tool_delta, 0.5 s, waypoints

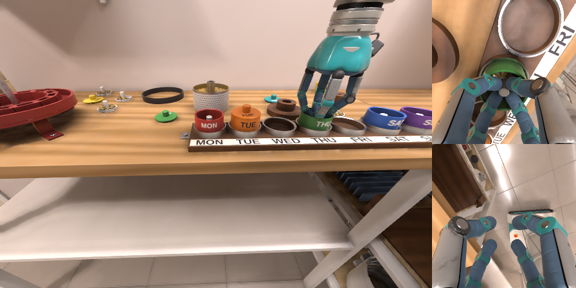R 640 71 -121, 0 100 1, -92 0 -39, 30, tips 0 -22 123, 22 0 123, 0 21 123, -22 0 123. L 202 123 290, 0 100 0, 93 0 -36, 11, tips 0 13 123, 13 0 123, 0 -12 124, -12 0 124. Base. Head 18 34. Camera 173, 0 56 83, 100 0 0

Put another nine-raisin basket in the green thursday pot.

R500500500500500500501t500499500i501500500m500500500r500500500 L500491479500500500523t500511500i511500500m500488500r488500500 B500500500 E499500
